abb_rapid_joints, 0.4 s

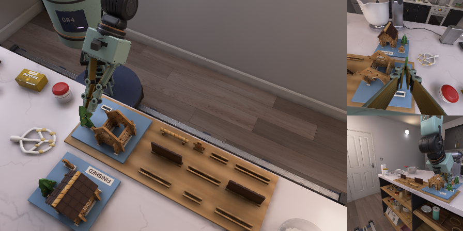R joints -33 43 135 66 -44 -3, 683 167 116, 60 -37 -71, -52 -85 0, 7. Torso joints 258. Base. Camera 1246 427 892, -55 2 -84, 4 100 0
MoveAbsJ [-33.0,42.6,135.4,66.1,-44.2,-2.6], vmax, fine, tool0;
g_MoveTo 6.7;
Set_torso [257.7];
Set_base [0.0,0.0,0.0];

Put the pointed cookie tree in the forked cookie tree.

MoveAbsJ [-33.0,43.6,135.3,65.1,-44.6,-1.3], vmax, fine, tool0;
g_MoveTo 8.0;
